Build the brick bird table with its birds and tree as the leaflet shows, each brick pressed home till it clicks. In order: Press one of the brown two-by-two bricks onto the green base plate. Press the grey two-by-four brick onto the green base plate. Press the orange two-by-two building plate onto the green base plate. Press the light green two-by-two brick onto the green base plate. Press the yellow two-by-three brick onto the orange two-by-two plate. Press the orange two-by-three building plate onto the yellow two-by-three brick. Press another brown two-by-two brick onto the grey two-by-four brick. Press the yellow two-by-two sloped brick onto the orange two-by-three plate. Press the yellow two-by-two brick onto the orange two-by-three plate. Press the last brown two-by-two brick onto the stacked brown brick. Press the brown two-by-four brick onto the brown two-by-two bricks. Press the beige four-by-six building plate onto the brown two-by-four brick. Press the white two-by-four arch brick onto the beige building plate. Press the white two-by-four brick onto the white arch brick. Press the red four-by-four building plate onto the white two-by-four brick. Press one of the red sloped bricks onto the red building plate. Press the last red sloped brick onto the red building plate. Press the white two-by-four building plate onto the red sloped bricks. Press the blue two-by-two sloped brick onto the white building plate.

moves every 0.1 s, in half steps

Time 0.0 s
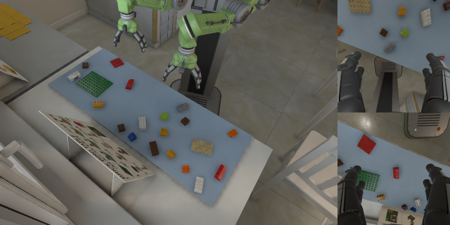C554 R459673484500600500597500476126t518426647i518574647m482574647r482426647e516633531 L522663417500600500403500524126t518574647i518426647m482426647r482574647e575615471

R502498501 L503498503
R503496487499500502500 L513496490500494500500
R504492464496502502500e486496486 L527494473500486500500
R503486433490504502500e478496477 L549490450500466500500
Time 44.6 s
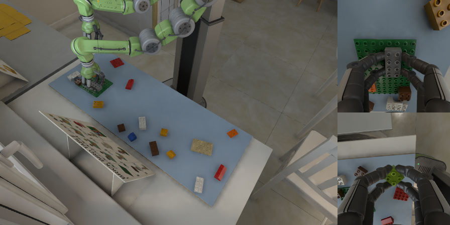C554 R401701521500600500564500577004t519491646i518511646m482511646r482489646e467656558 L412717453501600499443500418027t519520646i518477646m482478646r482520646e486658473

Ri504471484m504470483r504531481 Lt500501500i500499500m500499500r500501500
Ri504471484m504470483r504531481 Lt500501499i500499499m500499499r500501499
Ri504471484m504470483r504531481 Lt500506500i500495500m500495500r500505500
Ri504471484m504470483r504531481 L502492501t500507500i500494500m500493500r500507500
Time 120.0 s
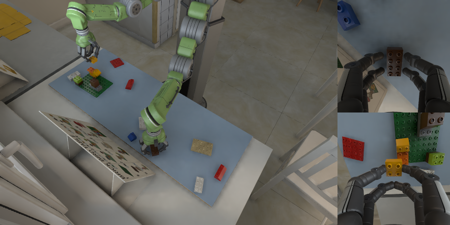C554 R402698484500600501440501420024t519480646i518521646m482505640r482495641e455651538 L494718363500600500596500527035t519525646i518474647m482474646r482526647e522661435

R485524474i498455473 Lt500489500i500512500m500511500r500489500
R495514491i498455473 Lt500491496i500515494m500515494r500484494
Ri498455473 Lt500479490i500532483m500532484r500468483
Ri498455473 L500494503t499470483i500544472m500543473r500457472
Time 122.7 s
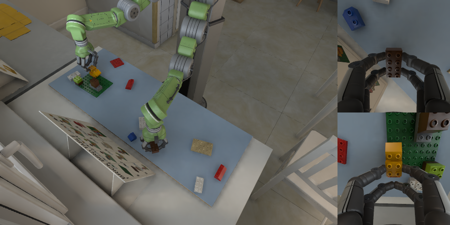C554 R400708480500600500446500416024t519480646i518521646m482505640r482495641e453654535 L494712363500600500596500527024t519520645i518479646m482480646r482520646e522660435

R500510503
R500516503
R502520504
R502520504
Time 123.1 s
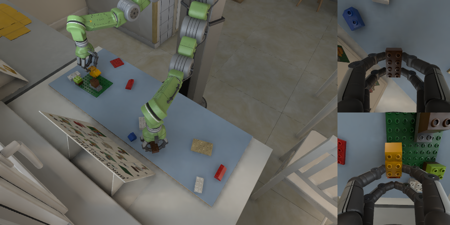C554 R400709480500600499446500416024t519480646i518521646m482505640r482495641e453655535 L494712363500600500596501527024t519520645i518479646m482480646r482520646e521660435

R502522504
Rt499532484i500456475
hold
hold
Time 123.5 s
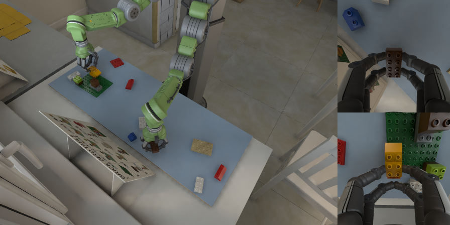C554 R400709480501600499446499416024t518480646i518521645m482505640r482495641e453655535 L494712363499600500596501527024t519520645i518479646m482480646r482520646e521660434

R502512504 L483490517500506500500
R501504506t500525489i500465483m500480489r500520488 L465482539500516500500
R501502506t500509497i500487496m500493497r500507497 L445474561498532499500
R502500504t500499500i500499500m500501500r500499500 L431470578501548498500
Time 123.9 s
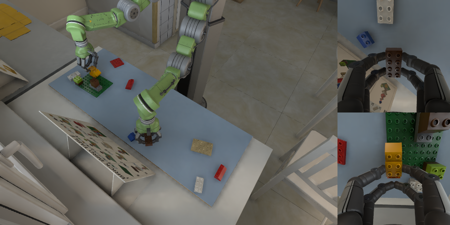C554 R400709480501600500446500416026t519479646i518521646m482506641r482495641e453655535 L486708372500600499599500510024t519520645i518479646m482480646r482520646e519662439

R502500504t500499500i500501500 L422470591501564498500
Rt500499500i500501500m500501500r500499500 L417470598500576500500
Rt500498500i500501500m500501500r500499500 L414472598502586501500
Rt500494500i500504500m500508501r500492501 L416474596503590500500
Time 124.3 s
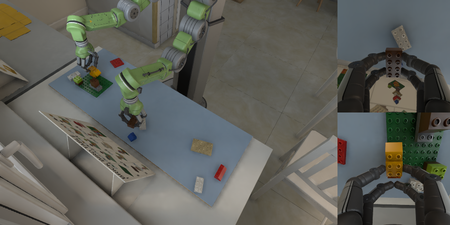C554 R400709480501600500446500416031t519477646i518524646m482508641r482492641e453655535 L468702392500600499589500455024t519520645i518479646m482480646r482520646e514663449

Rt500492500i500507500m500515503r500484503 L416478596503592500500
R500496503t500495500i500507500m500517504r500483504 L416478596502592501500
R500490503t500499500i500503500m500513504r500486504 L417480595502592501500
R502480501i500499500m500508502 L420480594500592500500
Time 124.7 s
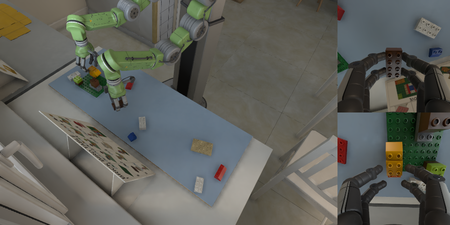C554 R400708480500600500446500416043t519471646i518530646m482525646r482475646e454655535 L449698411500600500541500409024t519520645i518479646m482480646r482520646e507660457

R502466501m500505501r500496501 L418482596500592500500
R499456504500502500500t500499500i500500501m500504500r500496500 L416484596502590501500
R482454516500514500500i500501500r500497500e486470499 L414486598503586500500e473488514
R463458532500530500500m500502500e487480500 L414488598502578501500e449472528
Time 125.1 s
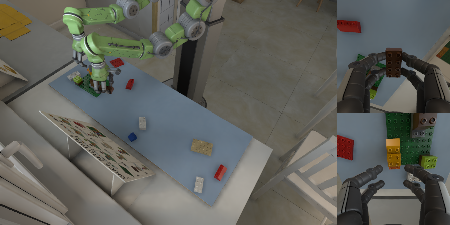C554 R398699482500600500440500420043t519471646i518530647m482529646r482471646e453651535 L431695431500600500478500403024t519520645i518479646m482480646r482520646e498655464

R443472547500550500500m500501501e467482509 L414492598502570501500e470480517
R433488556500562500500 L416496596502560501500e443474528
R438504553500552500500 L430502582500536500500e450478529
R453514541502536501500e481502505 L445504564499514502500e461484522
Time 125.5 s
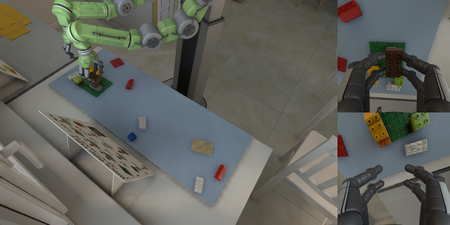C554 R384698492500600500415500448043t519471646i518530646m482530647r482471646e446649538 L414695450501600500444501417024t519520645i518479646m482480646r482520646e486649470

R474518525502520501500e485504506 L467506540e483494512
R491514511 L482504522
R499506504 L496502507502498501500
hold
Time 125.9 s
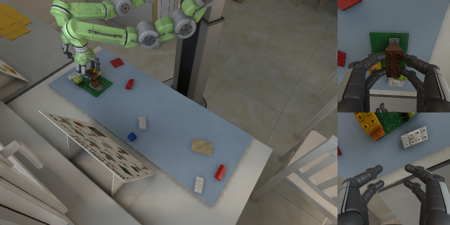C554 R382701495500600500412500453043t519471646i518530646m482530647r482471646e444650539 L410696454501600501444501417024t519520645i518479646m482480646r482520646e483648473

L503498500
hold
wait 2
R504498498 L504500498
L505500497
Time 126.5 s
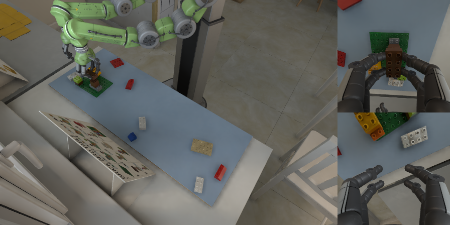C554 R382701495500600500412500453043t519471646i518530646m482530647r482471646e444650539 L410697454500600501445501417024t519520645i518479646m482480646r482520646e483648472

hold
hold
hold
L508510496499502502500
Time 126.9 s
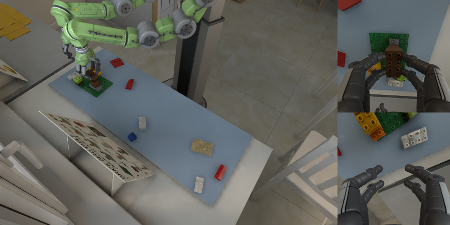C554 R382701494500600500412500453043t519471646i518530646m482530647r482471646e444650539 L410697453500600501444501417024t519520645i518479646m482480646r482520646e483649472

L512522495
L513522497
L507514498
L503510500
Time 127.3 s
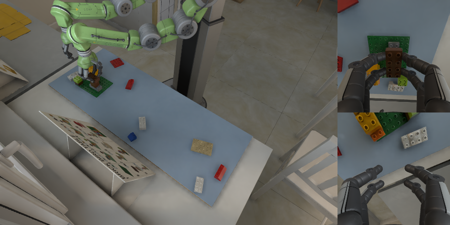C554 R382701494500600500412500453043t519471646i518530646m482530647r482471646e444650539 L412701453500600500444500417024t519520645i518479646m482480646r482520646e485651472

L503508500
L503504500
hold
hold
L503508500
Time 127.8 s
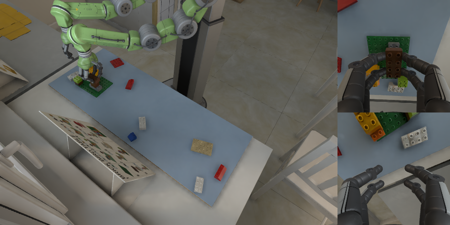C554 R382701494500600500412500453043t519471646i518530646m482530647r482471646e444650539 L412702453500600500444500417024t519520645i518479646m482480646r482520646e485652472

L503516500
L503520500
L503524500
hold
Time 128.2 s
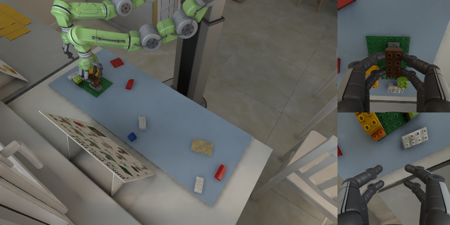C554 R382701495500600500412500453043t519471646i518530646m482530647r482471646e444650539 L412703453499600500444499417024t519520645i518479646m482479645r482520646e485652472

hold
L503510500
L503502500t500479490i500533484m500533484r500467483
L503498500t500492497i500512496m500512496r500488496
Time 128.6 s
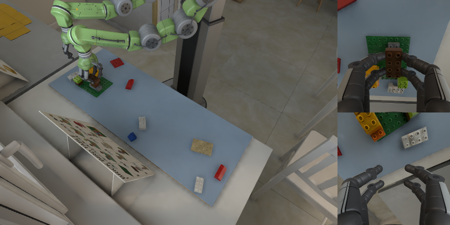C554 R382701494500600500412500453043t519471646i518530646m482530647r482471646e444650539 L412703453500600500444500417025t519520645i518479646m482479646r482520646e485652472

Lt500501500i500500501m500500501r500500501
R503496500 L504498501t500501500i500499500m500499500r500501500
Lt500502500i500499500m500499500r500501500
Lt500502499i500499499m500499499r500501499
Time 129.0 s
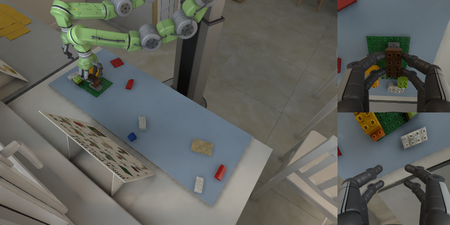C554 R382701494500600500412500453043t519471646i518530646m482530647r482471646e444650539 L412703453500600500444500417030t519522646i518477646m482477646r482523647e486652472

L502498501t500505500i500495500m500495500r500506500
L502490501t500506501i500494500m500494500r500507500
L503480500t500504501i500496500
L503466500i500498500m500498500r500503500
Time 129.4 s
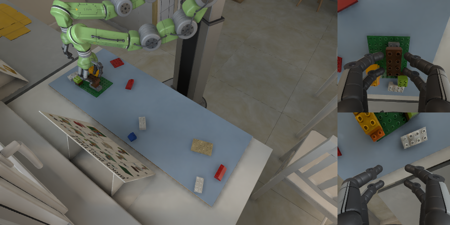C554 R382701494500600500412500453043t519471646i518530646m482530647r482471646e444650539 L412701453500600500444500417040t519528646i518472646m482472646r482528646e485652472

L508458496t499498500i500503500m500502500r500497500
L533464478500494500500t499493500i500508500m500508500r500491500
R501498498500498500500 L566476458500486500500t500490500i500511500m500511500r500488500
R497494482500494500500 L591486440500474500500t500497500i500505499m500505499r500495499
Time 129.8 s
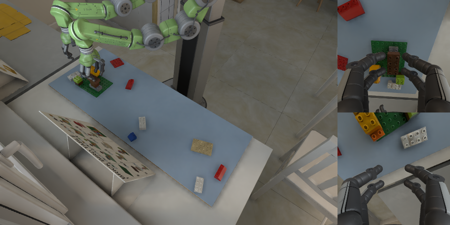C554 R381701494500600500412500452043t519471646i518530646m482530647r482471646e444650539 L418694448499600500448499415028t518522646i518478646m482477646r482522646e490651471

R491492464500486500500 L608492428500464500500t500487496i500520493m500519494r500481493
R480500442500472500500 L615498424500458497500t500498500i500503500m500502500r500497500e574508483
R473508429499462502500e477476471 L615502424500454497500t500494499i500508498m500508498r500491498e574492489
R474518434499464502500e464470452 L613504422500448497500t500486495i500519492m500519492r500480492e570494490
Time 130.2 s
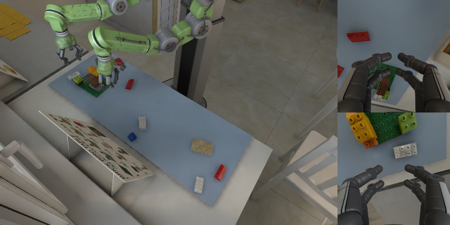C554 R378701483500600500422500437043t519470646i518530646m482530647r482470646e438644531 L442693433498600499475499403012t518515645i518487644m482486644r482513644e507653469

R481530451500474500500e472472461 L614506425500446497500t500500501i500500501m500501501r500499501e562502491
R489524470499484502500 L614504425500444497500t500506503i500491504m500492504r500510504e554502490
R497516487 L615508426500442497500e549502491
R500508497 L615508426500442497500r500508502e545504490
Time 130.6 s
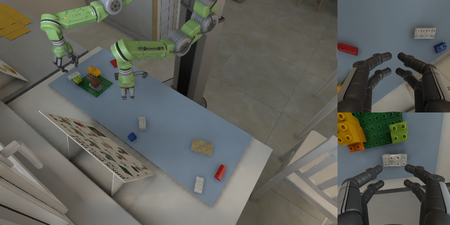C554 R375706475500600501431501427043t519470646i518530646m482530647r482470646e434640525 L465694418499600500515500401014t518516646i518486646m482486646r482514646e520654468

R502502501 L616510425500440497500
L615510424500440497500
L615512424500440497500
L614512425498442499500
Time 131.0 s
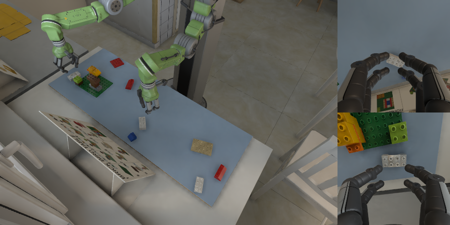C554 R375707475500600500431500428043t519470646i518530646m482530647r482470646e434640525 L489696402500600500555500417018t518517647i518483646m482483646r482517646e528656465

L615514426498442499500
L615514426498444499500
L612514427498448499500
L614514425498452499500
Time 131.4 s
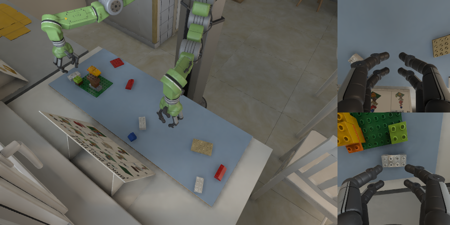C554 R375707475500600500431500428043t519470646i518530646m482530647r482470646e434640525 L513700386499600500583501445018t518517647i518483646m482483646r482517646e533658458

L614516425498456499500
L615518426500462497500
L610518430498470499500
L594516440497482497500
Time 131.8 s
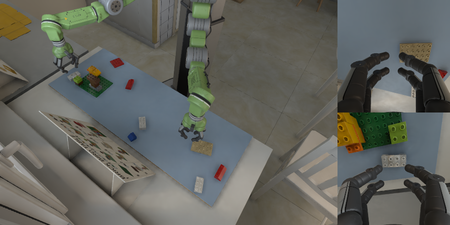C554 R375707475500600500431500428043t519470646i518530646m482530647r482470646e434640525 L537704371499600501595501470018t518517647i518483646m482483646r482517646e540658445

L575514453497492497500
L548510470
L528506484
L512502495
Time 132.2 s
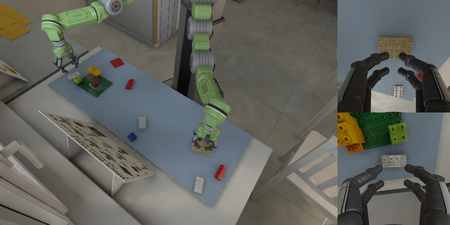C554 R375707475500600500431500428043t519470646i518530646m482530647r482470646e434640525 L549707364500600501596500473018t518517647i518483646m482483646r482517646e544657439

hold
hold
hold
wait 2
L500496503
